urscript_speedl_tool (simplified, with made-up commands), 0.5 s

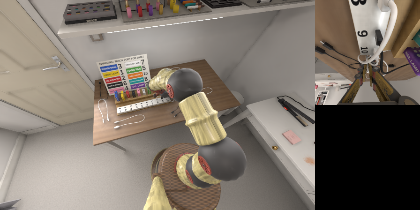R 141 772 538, 62 77 17, -27 0 96, 6. Base. Camera 826, 0 86 51, 100 0 0

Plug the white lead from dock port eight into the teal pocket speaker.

speedl(in_tool([-0.001, 0.000, 0.001, 0.00, 0.00, 0.00]), a=5)
rq_move(240)
set_base([0.000, 0.000, 0.000])
